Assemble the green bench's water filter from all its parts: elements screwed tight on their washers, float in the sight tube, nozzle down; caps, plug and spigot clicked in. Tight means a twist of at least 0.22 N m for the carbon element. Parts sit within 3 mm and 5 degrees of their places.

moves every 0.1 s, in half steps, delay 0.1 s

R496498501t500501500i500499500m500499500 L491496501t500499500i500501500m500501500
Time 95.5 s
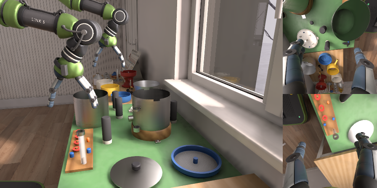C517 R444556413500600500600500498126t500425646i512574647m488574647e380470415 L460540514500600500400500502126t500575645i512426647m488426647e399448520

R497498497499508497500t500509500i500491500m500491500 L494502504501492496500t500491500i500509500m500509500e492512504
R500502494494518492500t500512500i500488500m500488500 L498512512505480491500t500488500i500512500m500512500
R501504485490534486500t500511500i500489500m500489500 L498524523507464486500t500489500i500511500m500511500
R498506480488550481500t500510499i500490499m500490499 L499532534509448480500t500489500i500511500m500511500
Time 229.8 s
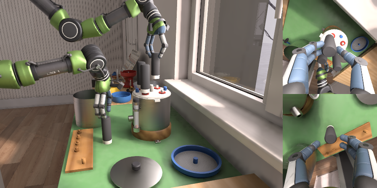C517 R464578447500600500477500403051t500466645i512534646m488533646e383525390 L518526482500600501566501425030t500524645i512478647m488476646e424499497

L501530490
L498518499
hold
hold
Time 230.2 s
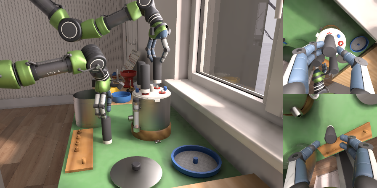C517 R464578447500600500477500403051t500466645i512534646m488533646e383525390 L519530480500600500566500425030t500524645i512478647m488476646e424499495

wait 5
L496498501
hold
hold
hold
L499506502500498500500
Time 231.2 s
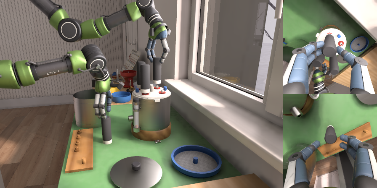C517 R464578447500600500477500403051t500466645i512534646m488533646e383525390 L519531480500600500566500425030t500524645i512478647m488476646e424499495

L499516504
L499524504
L499524502
hold
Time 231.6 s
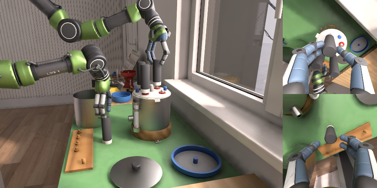C517 R464578447500600500477500403051t500466645i512534646m488533646e383525390 L519534481500600500567500426030t500524645i512478647m488476646e423499496

L498506499500504500500
L498500499500522500500
L496500499500544500500
L496500499500564500500
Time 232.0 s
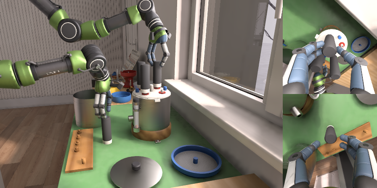C517 R464578447500600500477500403051t500466645i512534646m488533646e383525390 L519535481500600501563500422030t500524645i512478647m488476646e424499496

L496500499500576500500
L496500499500580500500
L496500499500580500500
L496500499500570500500
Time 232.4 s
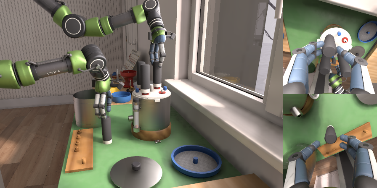C517 R464578447500600500477500403051t500466645i512534646m488533646e383525390 L519535480501600501521501402030t500524645i512478647m488476646e429493497

L496500499500558500500
L496500499500538500500
hold
hold
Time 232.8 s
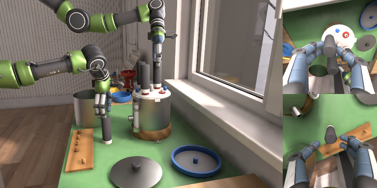C517 R464578447500600500477500403051t500466645i512534646m488533646e383525390 L519535480501600501496501400030t500524645i512478647m488476646e433489497

hold
hold
R500516500t500504500i500496500m500496500 Lt500491498i500508498m500507499
R500534500t500505500i500495500m500495500 Lt500497499i500503499m500503499
R501546498 Lt500501500i500499500m500499500
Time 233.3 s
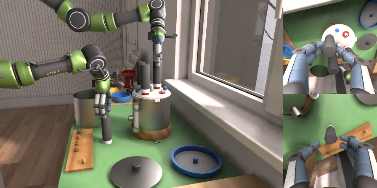C517 R464578447500600500477500403050t500466645i512533646m488533646e383525390 L519535480501600501494501400030t500524645i512477647m488476646e433488497

R501546498t500505500i500495500m500495500 L497496501t500502500i500498500m500498500
R500532500t500505500i500495500m500495500 L497478501t500503500i500497500m500497500
Rt500505500i500495500m500495500 L495454502500498500500t500504500i500496500m500496500
R497504501500500500500t500505500i500495500m500495500 L490430505502490501500t500512500i500487500m500488500
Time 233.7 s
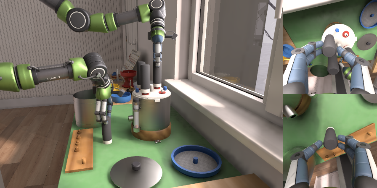C517 R465586447500600500477500403036t500473645i512526646m488526646e383525391 L519534480501600501494501400036t500527645i512474647m488473646e433488497

Rt500505500i500495500m500500501 L478422514504480501500t500520501i500480500m500481500
Rt500501500i500499500m500499500 L455438527508470503500t500525501i500475500m500475500
Rt500505499i500496499m500495499 L434460543508462503500t500527500i500473500m500474500
Rt500509497i500492498m500491497 L418478552509456503500t500521500i500476499m500479500
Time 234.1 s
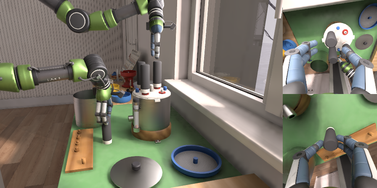C517 R464586447500600500477500403033t500475646i512525647m488525647e383525391 L515523483500600503505503400081t500549646i512452647m488451647e430493498

R498496499i500493498 L410484558509454503500t500515499m500485499
R498474499t500510497i500492498m500491498 L407486559511454504500
R501448496 L410488558509456503500
R513420486i500492498 L416492551509458503500t500502500m500498500
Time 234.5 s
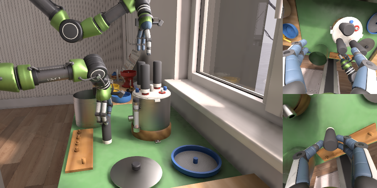C517 R464586447500600500477500403030t500477645i512524647m488524647e383525391 L503520491498600507527508404117t500567646i512433647m488434647e422501500

R530406470500498500500 L429500545509460503500
R553412446498496499500t500511496i500491497m500490497 L451516532508468503500
R571426425498494499500t500512496i500490497m500489497 L471530517506478502500
R584440411t500513496i500489497 L487528506504488501500
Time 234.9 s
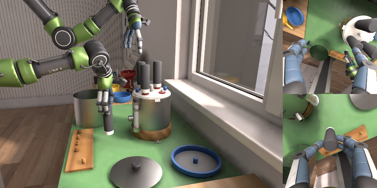C517 R470571442500600500478500402030t500477645i512523647m488524647e387524392 L491521499494599511549513414120t500569645i512433646m488432646e411509502

R591446405500494500500m500488497
R591448403
R591448405500494500500
R592444412
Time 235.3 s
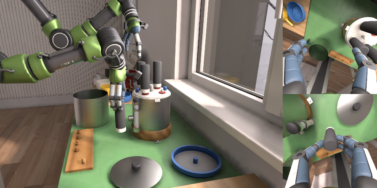C517 R482563429500600500481500402030t500477645i512523647m488524647e396523393 L490524499493599512552514416120t500569645i512433646m488432646e410510501

R595438423498494499500
R601430448498494499500
R601422478498492499500
R594420522500492500500
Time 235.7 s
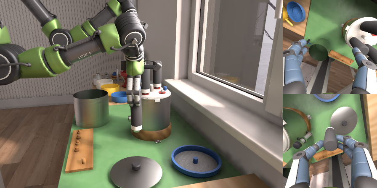C517 R498554416500600500484500401030t500477645i512523647m488524647e411519391 L490524499493599513552514416120t500569645i512433646m488432646e410510501

R578422561500492500500
R560428595500494500500
R544434615498494499500
R535440624500494500500
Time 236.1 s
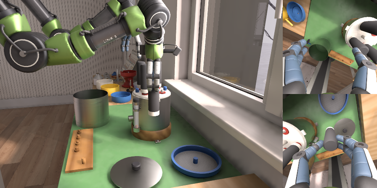C517 R513541425500600500488500401030t500477645i512523647m488524647e430510397 L490524499493599513552514416120t500569645i512433646m488432646e410510501

R532444628501494498500 L497498501
R529446629
R527448628501496498500
R525452623500496500500
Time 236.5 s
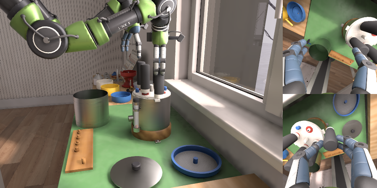C517 R518533442500600500491500400030t500477645i512523647m488524647e437504404 L490524499493599513552514416120t500569645i512433646m488432646e410510501

R523462610500494500500
R515486579
R508512545
R502520518
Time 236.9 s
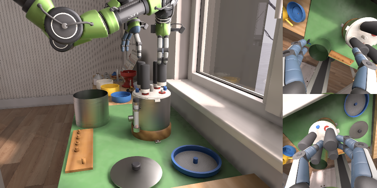C517 R522527461499600499494499400030t500477645i512523647m488524647e443495413 L490524500493599512552514416120t500569645i512433646m488432646e410510501

hold
R498504499
hold
hold
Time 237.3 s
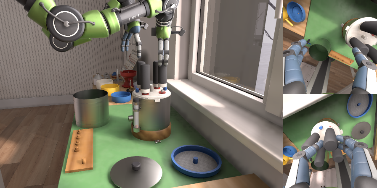C517 R523530463500600500494500400030t500477645i512523647m488524647e443495415 L490524499493599512552514416120t500569645i512433646m488432646e410510501

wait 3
R497498497
hold
R497498497
hold
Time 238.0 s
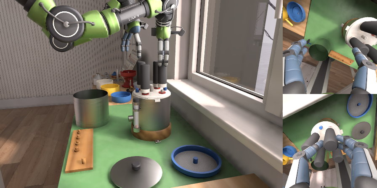C517 R523530463500600500494500400030t500477645i512523647m488524647e443495414 L490524499493599512552514416120t500569645i512433646m488432646e410510501

hold
R498508499
R500520500499500502500
R500526500
R501524498
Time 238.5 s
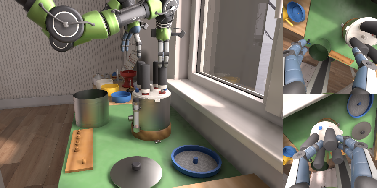C517 R523532463499600500494500400030t500477645i512523647m488524647e443495414 L490524499493599512552514416120t500569645i512433646m488432646e410510501

R499516497
R496508499500504500500
R498502499500522500500
R498502499500544500500
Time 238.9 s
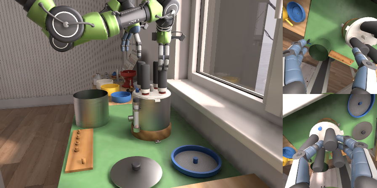C517 R523535463499600499493499400030t500477645i512523647m488524647e443495414 L490524499493599512552514416120t500569645i512433646m488432646e410510501

R499502497500564500500
R499502497500576500500
R499502497500580500500
R498502499500580500500
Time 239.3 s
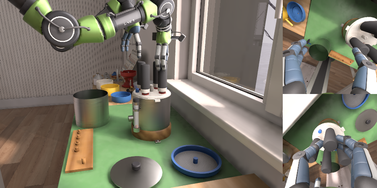C517 R523535463498600500461499408030t500477645i512523647m488524647e440498414 L490524499493599512552514416120t500569645i512433646m488432646e410510501

R498502499501570498500
R498500499501558498500
R498500499499538497500
R498500499498522499500
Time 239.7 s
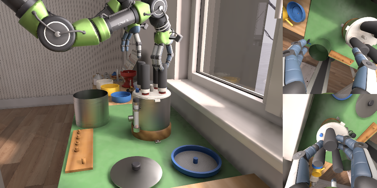C517 R523535463499600501430500429030t500477645i512523647m488524647e436501415 L490524499493599512552514416120t500569645i512433646m488432646e410510501

hold
hold
Rt500512497m500488496
hold
R498506499t500518494i500484495m500483494 L498510499
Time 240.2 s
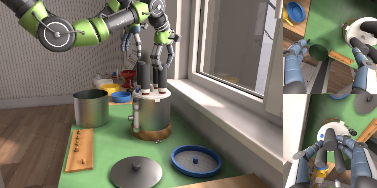C517 R523535463499600500425499433030t500477645i512523647m488524647e435502415 L490524499493599512552514416120t500569645i512433646m488432646e410510501

R498512499t500525490i500479493m500478492 L501528498499500502500
R496516499i500479492 L503544497
R496516499 L503550497
Rt500524490m500478492 L514542490
